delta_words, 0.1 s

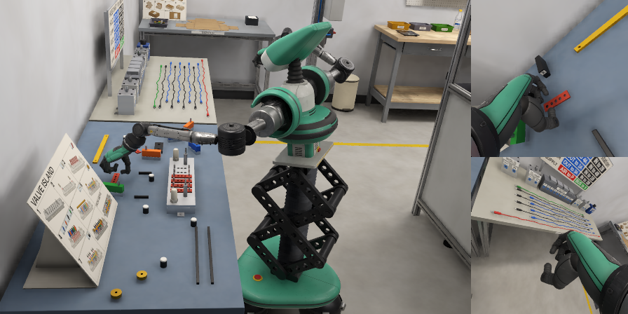R 185 673 2448, -1 100 -1, -90 0 44, 12, tips 17 27 106, 17 66 108, 6 43 74, -10 40 66, -21 40 59. L -389 874 1589, 0 100 0, 100 0 4, 18, tips 17 -24 106, 17 -70 108, 7 -44 74, -10 -40 66, -22 -39 60. Base. Camera 897, 3 44 90, 100 -7 0

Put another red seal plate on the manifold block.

R right 0 open 1t500500500i500500500m500500500r500499500l500500500 L left 2 down 6 away 2 close 1t500500500i500500500m500500500r500500500l500500500 B500500500
